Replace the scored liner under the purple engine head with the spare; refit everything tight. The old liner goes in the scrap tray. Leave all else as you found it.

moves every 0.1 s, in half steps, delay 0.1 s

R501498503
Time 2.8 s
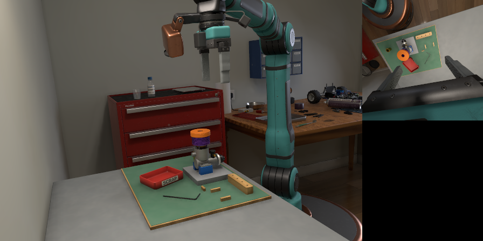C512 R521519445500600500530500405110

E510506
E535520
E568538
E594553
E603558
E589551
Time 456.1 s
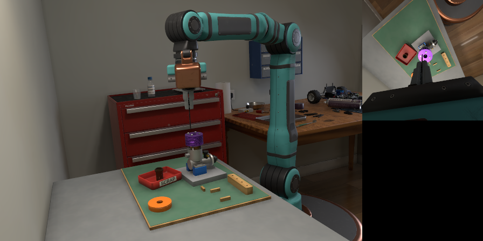C512 R504540471500600500598500520003

R513496505502360500500
R513496505502358501500
R513496506502358501500
R510496507501358499500
R512496506502358499500
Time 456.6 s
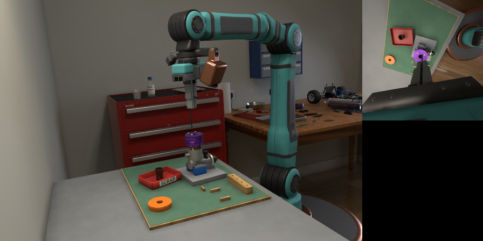C512 R506540472499600500544500590003

R512498506502360499500
R512498505500364500500
R510498505500384500500
R508496505500408500500
R505496503500442500500
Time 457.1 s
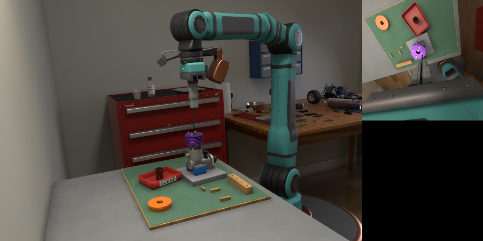C512 R508540472500600500464500593003

hold
hold
hold
R502498501500498500500
hold
hold
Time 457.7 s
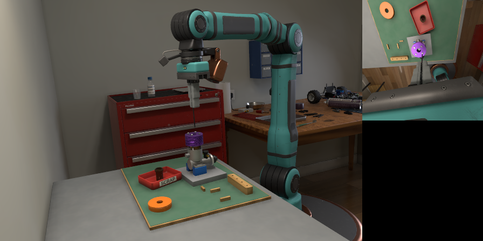C512 R508540472500600500451500587003

R503508504
R503516504
R503520504500498500500
R501518503500500500500
R500512500500504500500
R500506500499512502500
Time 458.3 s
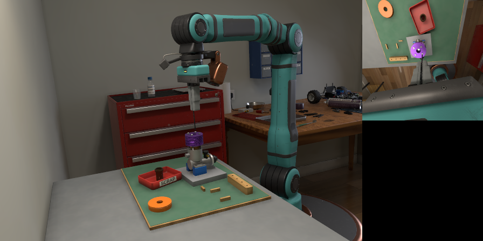C512 R508543473500600500451500587003

R501502498499516502500
R501500498499518502500
R504500497500520500500
R504500500500520500500
R505500502497520501500
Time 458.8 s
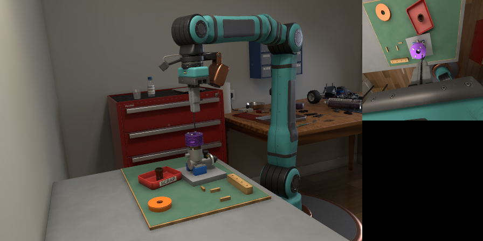C512 R508543472500600501460499592003

R505500504497520501500
R502500505498520499500
R501500504500520500500
R499500502501520498500
R498500499500520500500
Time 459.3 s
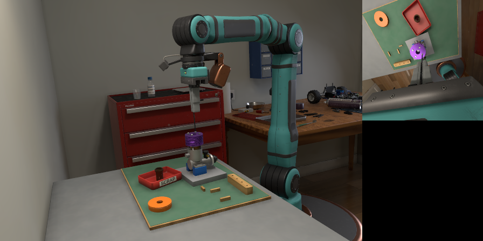C512 R508543473499600499471500596003

R500502500500518500500
R502502500500520500500
R502502498500534500500
R502502498500552500500
R500502498500568500500
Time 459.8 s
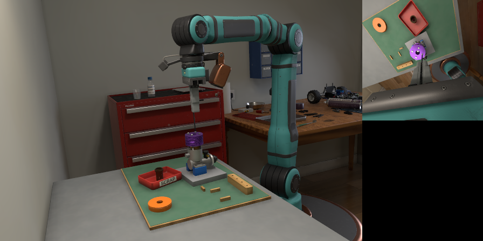C512 R508543472500600500487500599003

R500502498500576500500
R500502498500578500500
R500502498500576500500
R502502498500570500500
R502502499500564500500
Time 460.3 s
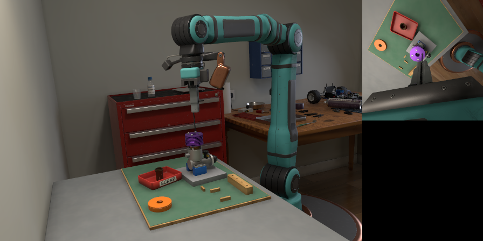C512 R508543472500600500534500594003

R500502500500556500500
R500502500498552501500
R500502500500550500500
R500502500500548500500
R500502500500548500500
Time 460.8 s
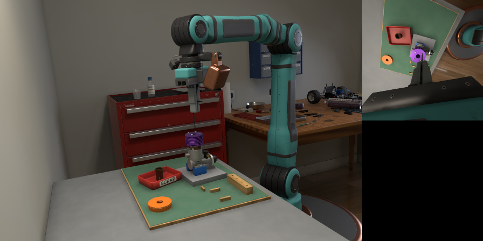C512 R508543471500600500565500576003

R500502500500548500500
R500502500499548501500
R500502500499544502500
R500502500499534502500
hold
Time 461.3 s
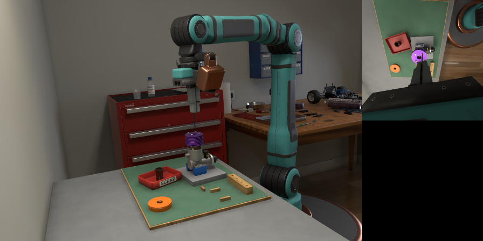C512 R508543471500600500585500553003

R502502501
hold
hold
R502502501500500500500
R502502501500502500500
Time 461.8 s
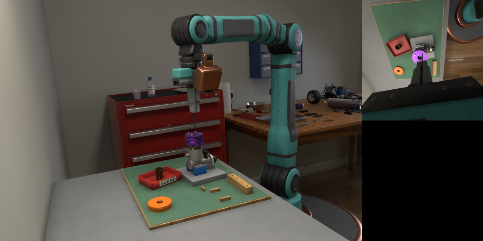C512 R508543471500600500588500548003

R502502501500514500500
R502502501500526500500
R500502500500538500500
R500502500500544500500
R500502500500546500500
R499502502500546500500
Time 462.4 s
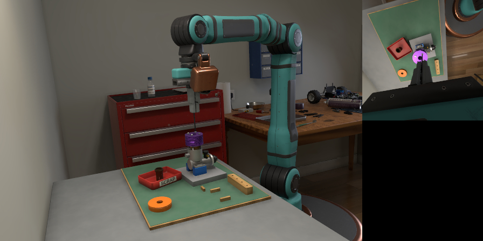C512 R507543471500600500595500531003

R499502502500546500500
R500502502500548500500
R500502502500548500500
R500498502500548502500
R500498502500548502500
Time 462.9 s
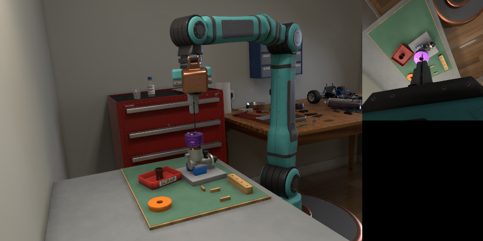C512 R507544471500600500600500501003

R500498502500546500500
R500498502500546500500
R500498502498546500500
R500498502498548500500
R501498502498548501500
